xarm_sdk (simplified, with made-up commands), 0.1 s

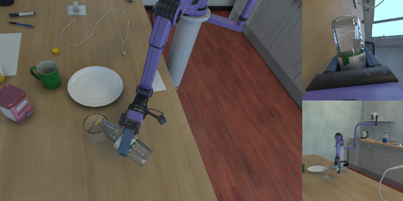R 720 -38 101, 96 6 -29, 29 5 96, 63. Camera 994 56 742, -61 -10 -78, -32 94 13
arm.set_servo_cartesian([720.0, -38.3, 100.8, 106.9, 1.9, 94.0])
arm.set_gripper_position(566)

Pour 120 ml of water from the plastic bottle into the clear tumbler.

arm.set_servo_cartesian([720.0, -38.3, 102.9, 106.8, 1.2, 94.0])
arm.set_gripper_position(541)
